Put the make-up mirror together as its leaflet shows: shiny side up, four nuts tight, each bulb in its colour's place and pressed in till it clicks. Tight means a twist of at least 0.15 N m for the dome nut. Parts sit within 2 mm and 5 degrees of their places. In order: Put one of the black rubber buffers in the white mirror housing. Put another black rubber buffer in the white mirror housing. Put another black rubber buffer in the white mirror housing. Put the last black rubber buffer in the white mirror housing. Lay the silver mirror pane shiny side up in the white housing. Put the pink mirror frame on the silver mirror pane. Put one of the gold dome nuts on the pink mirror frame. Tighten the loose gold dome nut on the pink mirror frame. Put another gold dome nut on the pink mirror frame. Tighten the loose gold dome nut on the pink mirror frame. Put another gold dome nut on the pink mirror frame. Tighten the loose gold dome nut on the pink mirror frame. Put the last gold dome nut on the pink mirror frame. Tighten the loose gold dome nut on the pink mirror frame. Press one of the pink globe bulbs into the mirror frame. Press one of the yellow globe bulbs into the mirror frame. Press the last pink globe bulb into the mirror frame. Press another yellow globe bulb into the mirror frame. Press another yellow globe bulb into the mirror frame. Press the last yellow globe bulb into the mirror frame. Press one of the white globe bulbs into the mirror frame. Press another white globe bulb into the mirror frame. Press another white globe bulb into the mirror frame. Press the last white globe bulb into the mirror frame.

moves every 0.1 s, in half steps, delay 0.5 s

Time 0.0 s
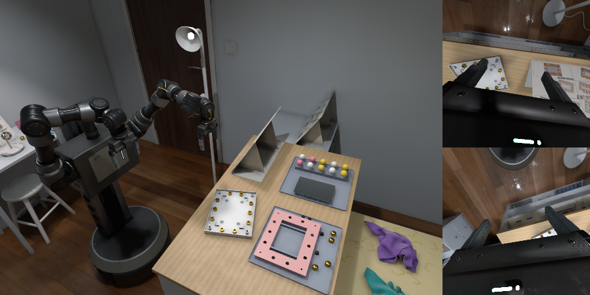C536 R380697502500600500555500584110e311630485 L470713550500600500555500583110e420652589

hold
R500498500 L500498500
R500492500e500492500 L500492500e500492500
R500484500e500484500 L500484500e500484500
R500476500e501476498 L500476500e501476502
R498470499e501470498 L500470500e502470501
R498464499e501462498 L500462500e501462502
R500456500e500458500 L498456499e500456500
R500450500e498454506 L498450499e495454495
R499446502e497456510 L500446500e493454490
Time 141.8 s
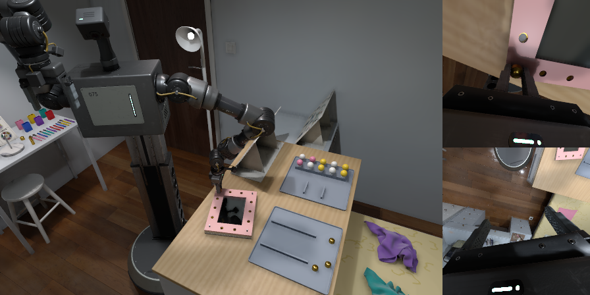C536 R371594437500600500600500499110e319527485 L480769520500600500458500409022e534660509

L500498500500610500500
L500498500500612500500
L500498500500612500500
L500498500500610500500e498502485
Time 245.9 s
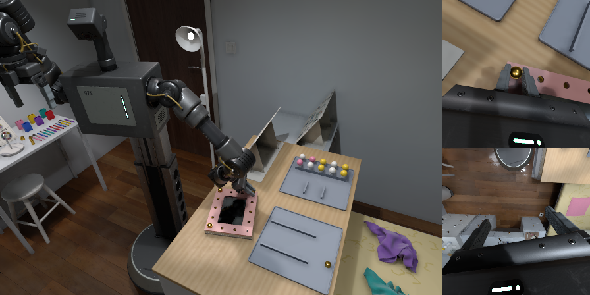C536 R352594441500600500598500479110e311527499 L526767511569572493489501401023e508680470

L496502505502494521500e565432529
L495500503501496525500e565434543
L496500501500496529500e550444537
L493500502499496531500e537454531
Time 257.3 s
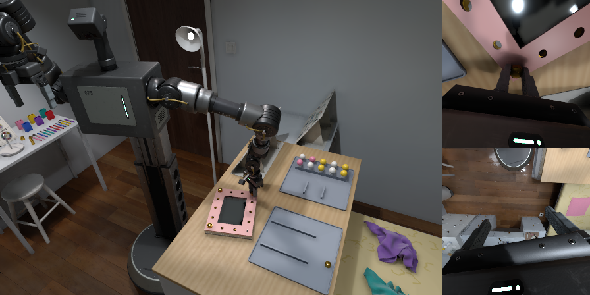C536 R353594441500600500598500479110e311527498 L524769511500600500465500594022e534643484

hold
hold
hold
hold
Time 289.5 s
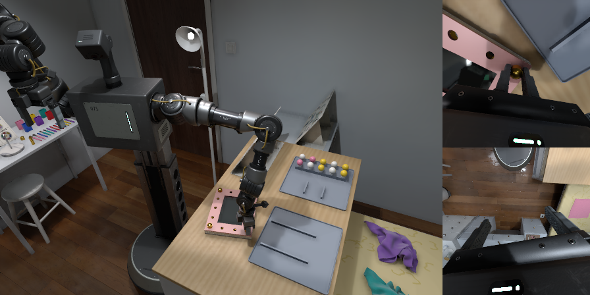C536 R352612441500600500598500479110e311544498 L512769453500600500491500400022e535644474

L498498501500614500500
L498498501500616500500
L498498501500614500500
L498498501500616500500
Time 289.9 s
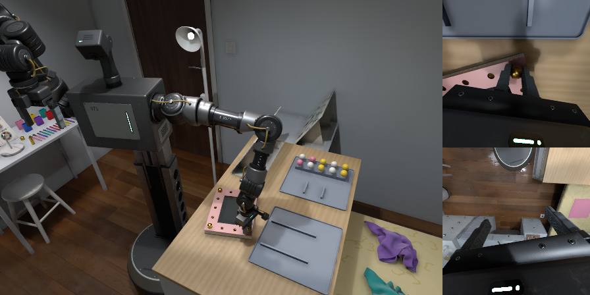C536 R353612441500600500598500479110e311544498 L512769453500600500420500440022e535644474

L499498502500616500500
L499498502500616500500
L499498502500614500500
L500498500500614500500
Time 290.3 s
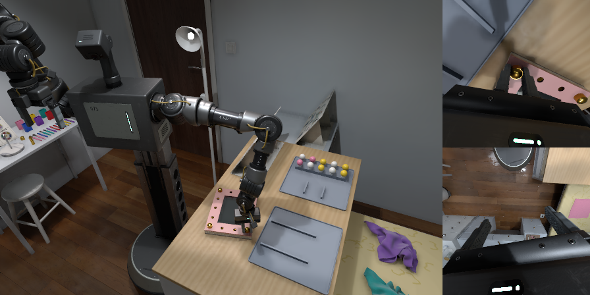C536 R352612441500600500598500479110e311544498 L512769453500600500402500518022e535645474

L500498500500608500500
L500498500500570500500
L500498500500526500515
L500498500500504500511
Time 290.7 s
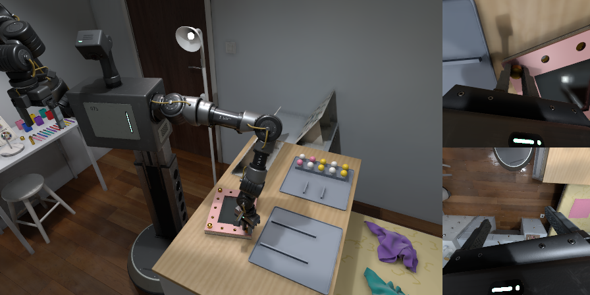C536 R352612441500600500598500479110e311544498 L512769453500600500447500585022e535645474

hold
hold
hold
hold
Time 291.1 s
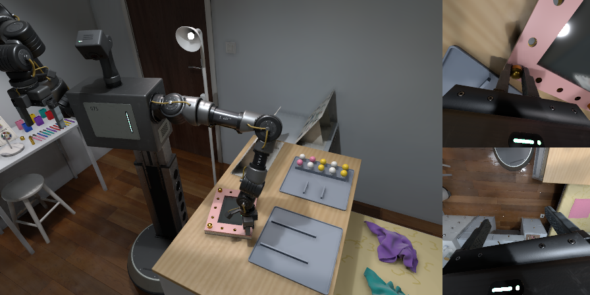C536 R352612441500600500598500479110e311544498 L512769453500600500496500600022e535645474

L500500500500456500500
L500500500500414500500
L499500502501394498500
L499498502500392500500
L498498499500392500500
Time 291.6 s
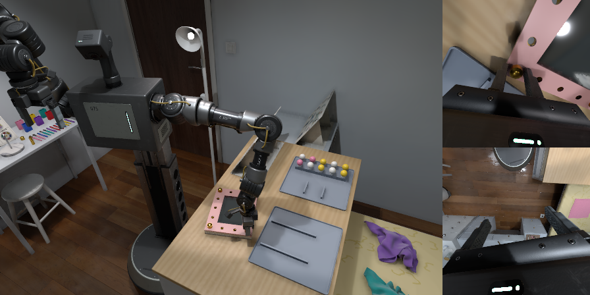C536 R352612441500600500598500479110e311544498 L512769453500600500496500600033e535645474

L500500500500392500500
L500500500500392500500
L500500500500390500500
L500500500500392500500
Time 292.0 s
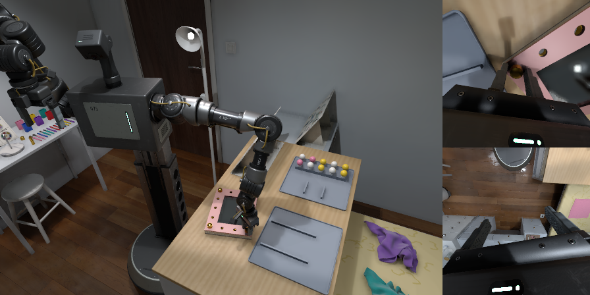C536 R352612441500600500598500479110e311544498 L512769453500600500441500581033e535645474

L499500502500392500500
L500500500500392500500
L498500499500392500500
L498500499500390500500
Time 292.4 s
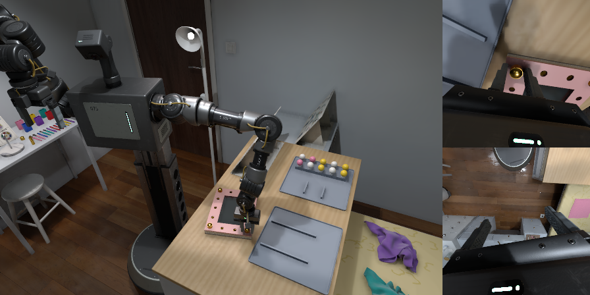C536 R352612441500600500598500479110e311544498 L512769453500600500400500506033e535645475

L500498500500392500500
L500498500500392500500
L499500502500392500500
L499500502500392500500
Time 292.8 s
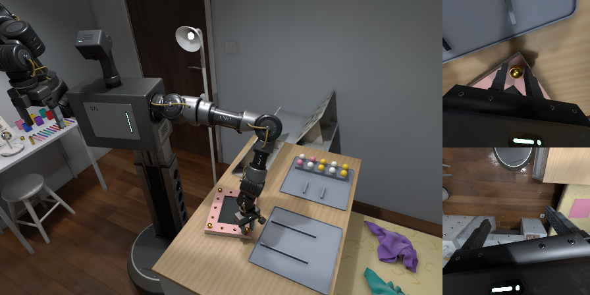C536 R352612441500600500598500479110e311544498 L512769453500600500426500433033e535645475

L500500500500392500500
L500500500502392501500
L500500500502390501500
L500500500500392500500
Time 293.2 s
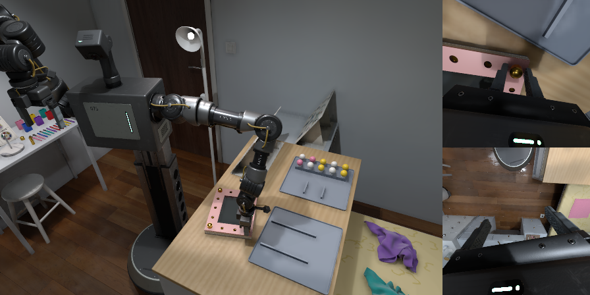C536 R352612441500600500598500479110e311544498 L512769453500600500495500400033e535645475

L500500500500392500500
L498498499500392500500
L500498500500392500500
L500500500500390500500
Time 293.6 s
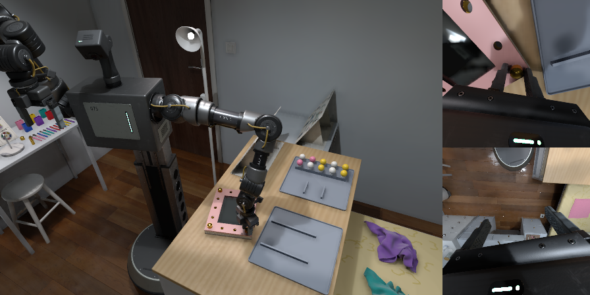C536 R352612441500600500598500479110e311544498 L512769453500600500567500426033e535645475

L500500500500390500500e500498492
L500500500500394500500
L499498498500398500500
L499500504500432500500
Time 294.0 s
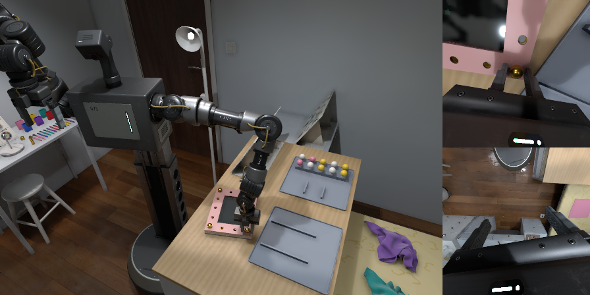C536 R352612441500600500598500479110e311544498 L512769453500600500599500484033e535645475

L499500502500474500500
hold
hold
hold
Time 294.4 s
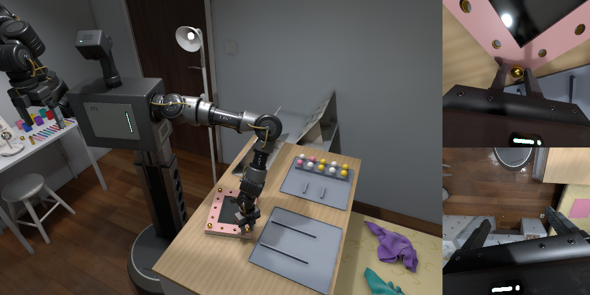C536 R352612441500600500598500479110e311545498 L512769453500600500581500558033e535645475

L498500499500500500479
hold
L500498500
hold
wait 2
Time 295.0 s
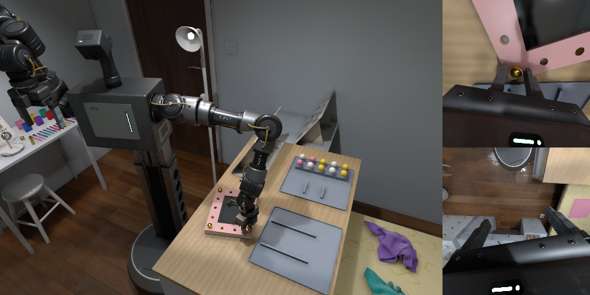C536 R352612441500600500598500479110e311545498 L512769453500600500568500573033e535645475

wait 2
L500498500500544500500
L500498500500590500500
L500498500500610500500
L500498500500610500500
L500498500500610500500
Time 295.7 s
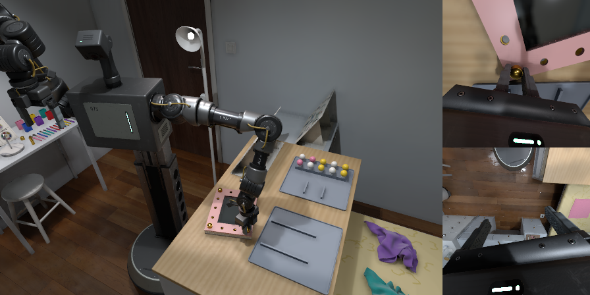C536 R352612441500600500598500479110e311545498 L512769453500600500568500573022e535645475

L498498499500610500500
L498498499500610500500
L498498499500610500500
L498498499500612500500
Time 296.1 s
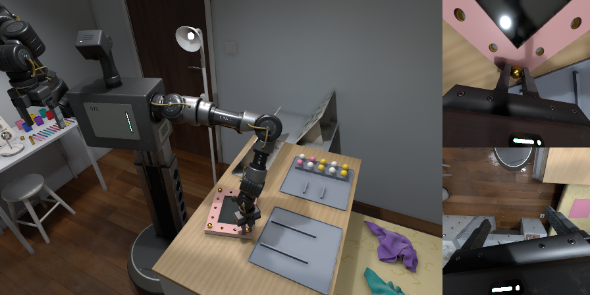C536 R352612441500600500598500479110e311545498 L512769453500600500595500531022e535645475

L498498499500612500500
L498498499500610500500
L498498499500610500500
L498498499500610500500
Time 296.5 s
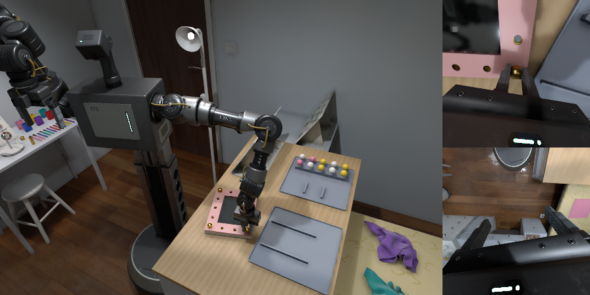C536 R352612441500600500598500479110e311545498 L512769453500600500584500445022e535645475

L498498501500612500500
L498498501500610500500
L498498501500610500500
L498498501500610500500
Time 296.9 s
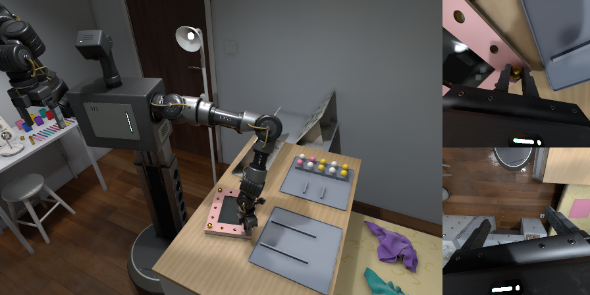C536 R352612441500600500598500479110e311545498 L513769453500600500528500404022e535645475

L498498501500612500500
L498498501500610500500
L498498501502610501500
L498498501502610501500e500498494
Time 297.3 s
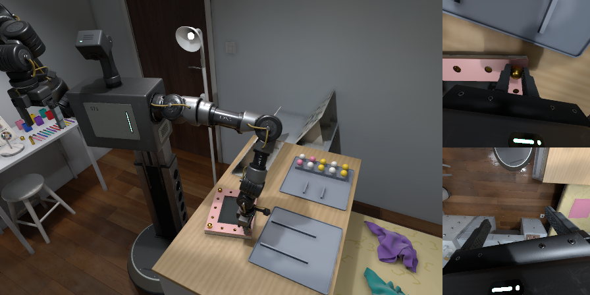C536 R352612441500600500598500479110e311545498 L512769453500600500443500418022e535645475

L499498502500612500500
L499498502500610500500
L499498502500612500500
L499498502500610500500
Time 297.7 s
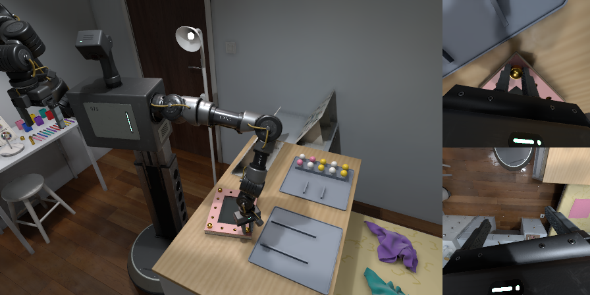C536 R352612441500600500598500479110e311545498 L512769453500600500401500484022e535645475

L499498502500612500500
L499498502500612500500
L500498500500602500500
L500498500501566498500
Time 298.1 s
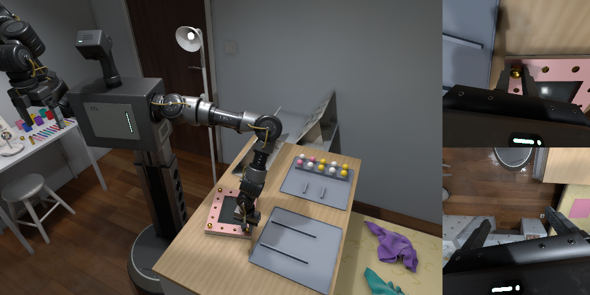C536 R352612441500600500598500479110e311544498 L512769453500600500420500560022e535645474

L500498500501526498514
L500498500500506500510
hold
hold
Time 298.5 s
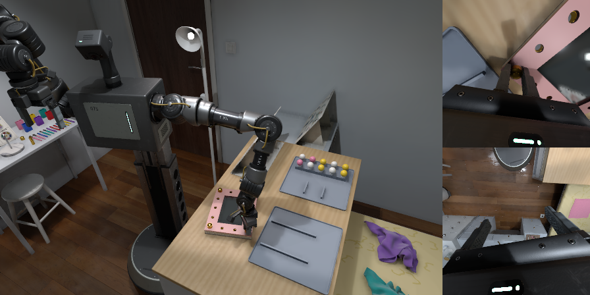C536 R352612441500600500598500479110e311544498 L512769453500600500487500599022e535645475

hold
hold
L500500500500456500500
L500498500500412500500
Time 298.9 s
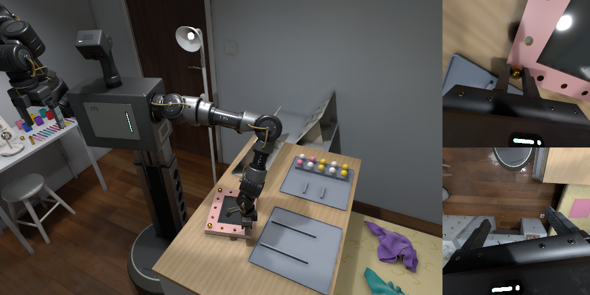C536 R352612441500600500598500479110e311544498 L512769453500600500507500600031e535645475

L500498500500392500500
L500500500500392500500
L499500502500392500500
L500500500500390500500
L500500500500392500500
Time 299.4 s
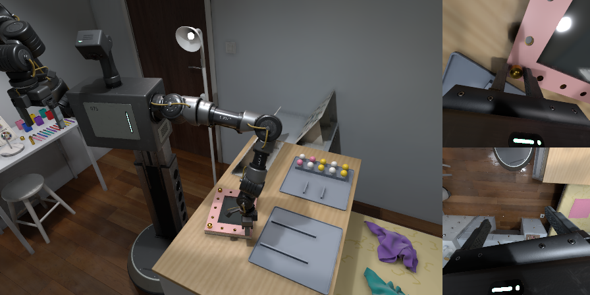C536 R352612441500600500598500479110e311544498 L512769453500600500487500599032e535645475

L500500500500392500500
L500498500500392500500
L500498500500392500500
L500500500500392500500e500498492
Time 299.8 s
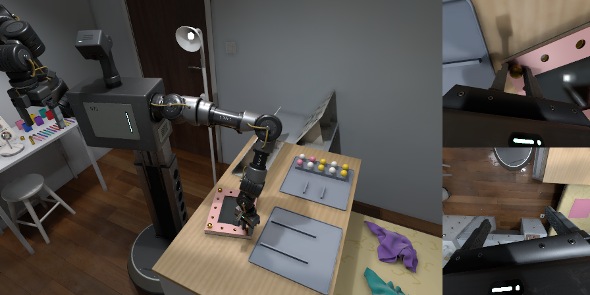C536 R352612441500600500598500479110e311544498 L512769453500600500420500560032e535645475

L500500500500390500500
L499498498500390500500
L499500504502390499500
L499500502500392500500
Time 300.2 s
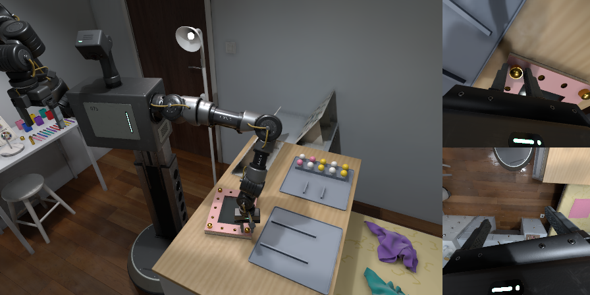C536 R352612441500600500598500479110e311544498 L512769453500600500400500496032e535645475

L500500500500392500500
L500500500500390500500
L498500499500390500500
L500500500500392500500
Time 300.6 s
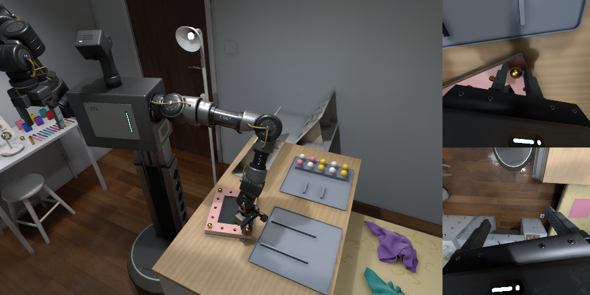C536 R352612441500600500598500479110e311544498 L512769453500600500432500427032e535645475

L500498500500390500500
L500498500500392500500
L500500500500392500500
L500500500500392500500
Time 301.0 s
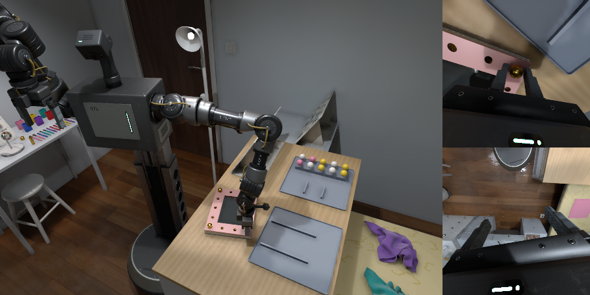C536 R352612441500600500598500479110e311544498 L512769453500600500513500401032e535645475

L500500500500400500500
L499500502500434500500
hold
L498498499500496500500
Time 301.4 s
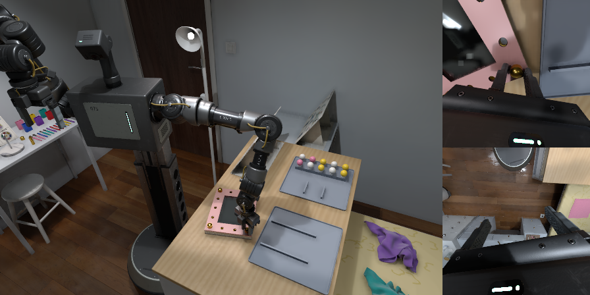C536 R352612441500600500598500479110e311544498 L512769453500600500580500439032e535645475

hold
L500500500500500500480
hold
L500500500
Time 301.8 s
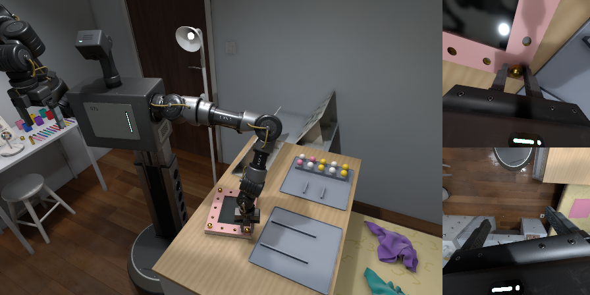C536 R352612441500600500598500479110e311544498 L512769453500600500600500492032e535645475

hold
hold
hold
hold
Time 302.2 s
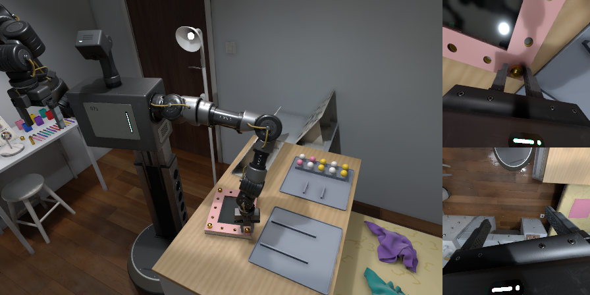C536 R352612441500600500598500479110e311544498 L512769453500600500600500494032e535645475

hold
L498500499500548500500
L498500499500594500500
L498500499500614500500
L498500499500616500500
L498500499500616500500
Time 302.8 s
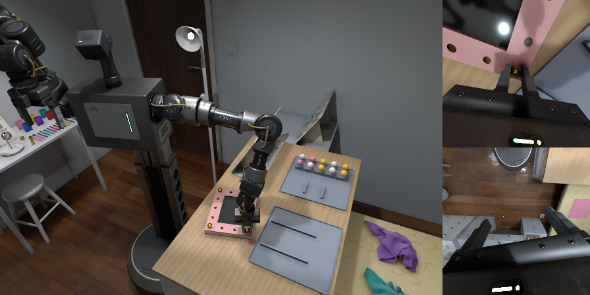C536 R352612441500600500598500479110e311544498 L512769453500600500600500494022e535645475

L498500499500616500500
L498498499500616500500
L498498499500614500500
L498498501500616500500
